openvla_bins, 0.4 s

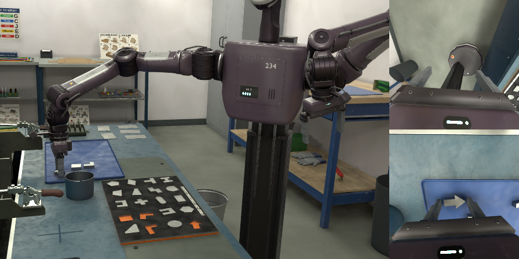R -502 152 1674, -4 96 26, -40 -25 88, 63. L 385 13 1345, 13 89 45, -93 27 -26, 110. Base. Camera 621, 4 -97 -26

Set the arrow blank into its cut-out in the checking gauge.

128 128 128 127 128 129 31 128 128 128 128 128 128 255 128 128 128
